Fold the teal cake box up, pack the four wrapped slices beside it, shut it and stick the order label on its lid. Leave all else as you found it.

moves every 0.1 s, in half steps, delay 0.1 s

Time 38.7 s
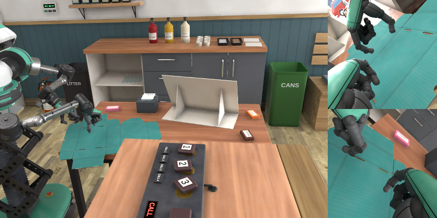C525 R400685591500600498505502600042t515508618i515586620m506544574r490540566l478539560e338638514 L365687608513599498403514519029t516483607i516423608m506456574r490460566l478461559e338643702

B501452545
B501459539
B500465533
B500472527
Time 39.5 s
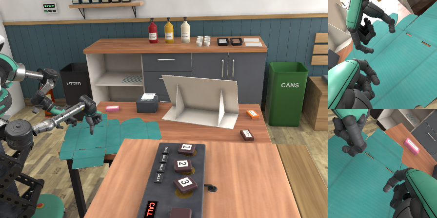C525 R401685587500600498487502599042t515508618i515586620m506544574r490540566l478539560e357638498 L365687597513599500401513501029t516483607i516423608m506456574r490460566l478461559e319643683

hold
R493520499 L495514498
R486542493 L490528493
R483552492 L490536492
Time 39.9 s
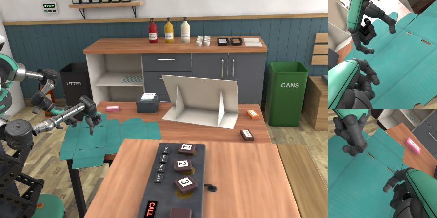C525 R400688587500600498487502599042t515508618i515586620m506544574r490540566l478539560e356638498 L364689597513599500401513501029t516483607i516423608m506456574r490460566l478461559e319643683

R484548494 L489536494499500498500
R488530499 L489536494
L489532494
L494520496
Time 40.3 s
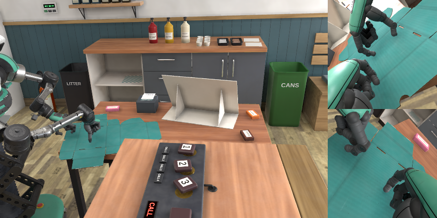C525 R398696586500600498487502599042t515508618i515586620m506544574r490540566l478539560e354643497 L362697596514599500401514501029t516483607i516423608m506456574r490460566l478461559e318647681

L497506499
hold
hold
R499502498
R501510497
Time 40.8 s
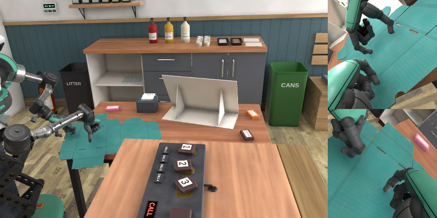C525 R398696586500600498487502599042t515508618i515586620m506544574r490540566l478539560e354643497 L361699595514599500401514501029t516483607i516423608m506456574r490460566l478461559e317648681

R501520497
R499522498
R499520498
R501516497
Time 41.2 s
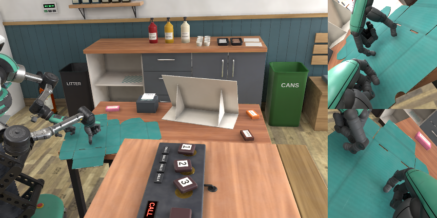C525 R398699586500600499487502599042t515508618i515586619m506544574r490540566l478539560e353644497 L361699595514599500401514501029t516483607i516423608m506456574r490460566l478461559e317648681

hold
hold
Ri499501501
R500516496 L502502499499500498500
R500518496 L505514497500502491500
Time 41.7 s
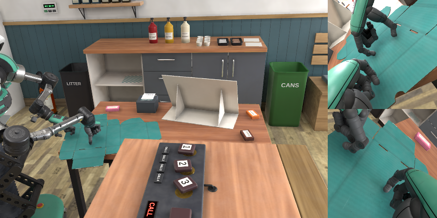C525 R398699586501600499487501599042t515508618i515586619m506544574r490540566l478539560e353644497 L361699595514599500401514501029t516483607i516423608m506456574r490460566l478461559e317648681

R500522496i499502501 L508526498500502485500e495508498
R500526496 L506520499499500487500
R499530494
R501532493t500499501
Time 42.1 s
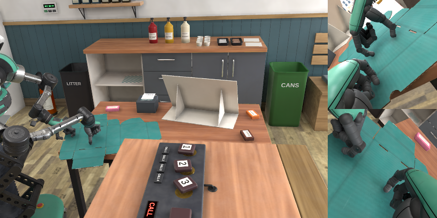C525 R398699586501600500487501599042t515508618i515586619m506544574r490540566l478539560e353644497 L362702595523597499403523502029t516483607i516423608m506456574r490460566l478461559e316650680

R501534493 L503502501
R501536493
Rt500498501
hold
Ri499501502 L507502501
L509502500
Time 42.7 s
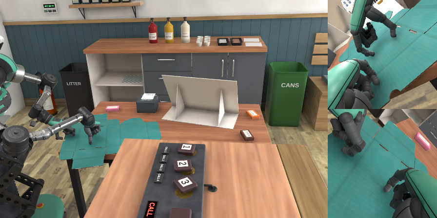C525 R398699586501600499487501599042t515508618i515586619m506544574r490540566l478539560e353644497 L362702595523597499403523502029t516483607i516423608m506456574r490460566l478461559e316650680

Rt500497501
R501538493
hold
Ri499502502
Ri499503502 L507502501
L512502501
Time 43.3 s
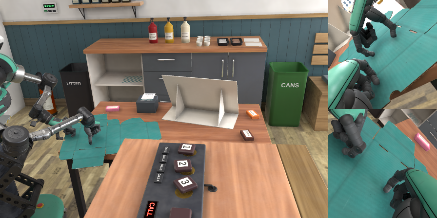C525 R398699586501600500487500599042t515507618i515585619m506544574r490540566l478539560e353644497 L362702595523597499403523502029t516483607i516423608m506456574r490460566l478461559e316650680

L516502501
L516500501
L516500501
Ri499504501 L519502502
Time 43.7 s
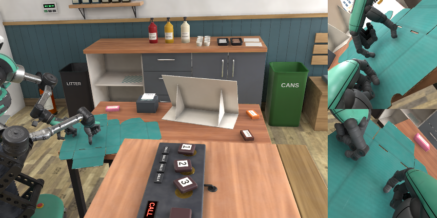C525 R398699586501600500487500599042t515507618i515585620m506544574r490540566l478539560e353644497 L364702595522597499403522502029t516484607i516423608m506456574r490460566l478461559e316650680

Ri500504501 L521502503
L503502501
Ri500504501 Lt499497499
Rt501497501i500504501 L504502500t499497499
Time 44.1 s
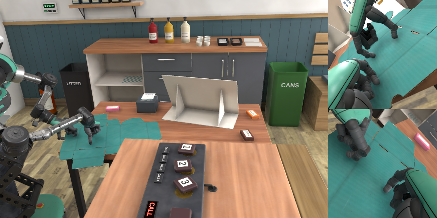C525 R398699586501600500487500599042t515508618i515586619m506544574r490540566l478539560e353644497 L364702595523597499403523502030t516485607i516423608m506456574r490460566l478461559e316650680

Ri500505501
hold
Ri499505501
Lt500498499
L512500503501500502500
L518500505502500504500
Rt500496501 L520500506500500504500t499498499
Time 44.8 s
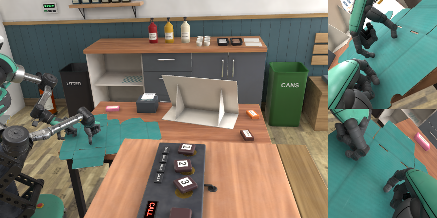C525 R398699586502600500487500599042t515508618i515586619m506544574r490540566l478539560e353644497 L364702595522598499403522502029t516484607i516423608m506456574r490460566l478461559e316650680

L521500503501500506500
R501540493 L521496503501498511500
L516492501500498513500t498497499
L516490501500500515500
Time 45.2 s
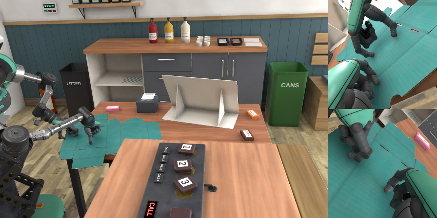C525 R398699586502600500488501599042t515508618i514586619m506544574r490540566l478539560e353644497 L365702596517598500402517502030t517484607i516423607m506456574r490460566l478461559e317649680

Ri501505502 L513488500501500517500
L514482502501500522500
Rt501496500 L516478501501500526500
L519478502501500526500e523476494
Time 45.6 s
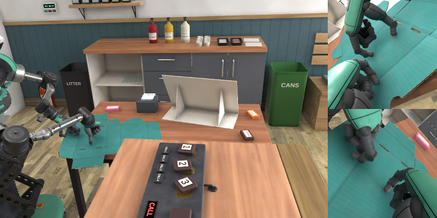C525 R398699586502600500488500599042t515508618i515586619m506544574r490540566l478539560e353644497 L366700596506600500400506502029t516483607i516423607m506456574r490460566l478461559e319647680

L521478502499500527500
L521480502500500529500
Rt501497501 L523480503502500528500
L525482502501500526500
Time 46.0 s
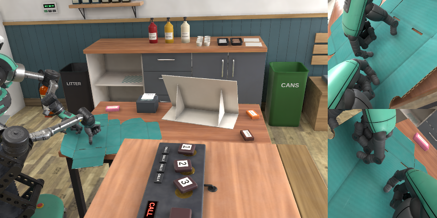C525 R398699586501600501488499599042t515508618i515586619m506544574r490540566l478539560e353645497 L368696596487599500401487502028t516483607i516423607m506456574r490460566l478461559e324643678

L525482502499500527500t499499498
Rt500498501 L526484504500500529500
L525486502500500524500
L518492501500500515500t500500499
